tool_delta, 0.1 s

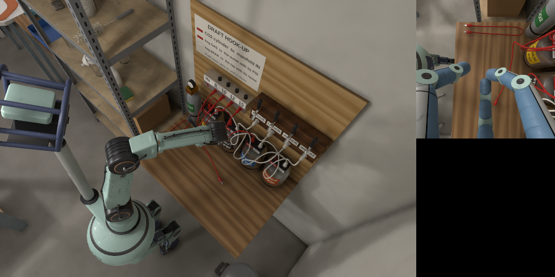R -72 1050 595, -43 83 37, 89 30 36, 19, tips 0 -34 146, 8 5 147, -9 5 147. Base. Camera 1444, 0 87 49, 100 0 0

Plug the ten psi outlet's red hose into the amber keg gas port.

R463485516514491471499t500501500i501499500m500500500 B500500500
